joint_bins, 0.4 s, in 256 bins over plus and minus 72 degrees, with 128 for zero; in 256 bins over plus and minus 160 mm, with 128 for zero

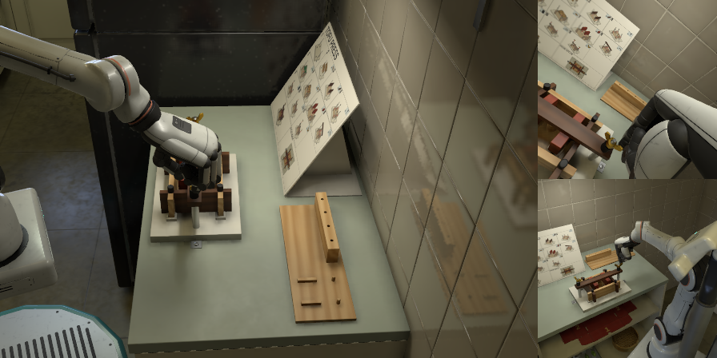R joints 33 -16 121 1 45 -32, 486 -212 156, 1 0 -100, 94 -34 0, 0, tips 29 63 114, 24 71 178, 9 62 106, -14 57 94, -32 55 85. Torso joints 404. Base. Camera 204 -1141 950, 34 70 -62, 91 -41 3

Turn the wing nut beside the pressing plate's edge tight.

128 127 129 128 128 127 0 128 128 128 128 128 128 128 128 128 128 128 128 128 128 128 128 128 128 128
